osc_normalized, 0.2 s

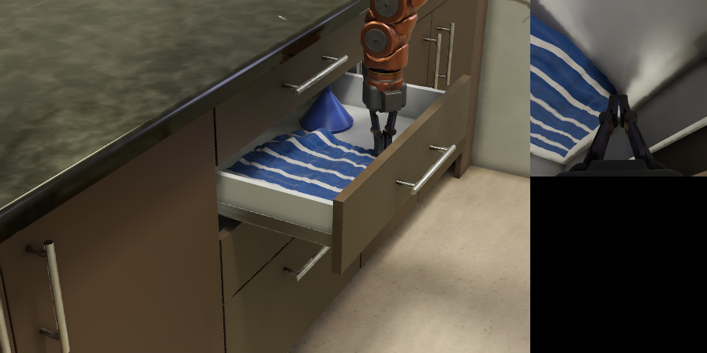R 315 538 30, -3 -2 -100, 20 -98 1, 3. Camera -1191 815 779, 88 -3 -47, -4 -100 -2

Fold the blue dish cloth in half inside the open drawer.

[-0.004, 0.080, 0.202, -0.018, -0.125, 0.102, 0.88]
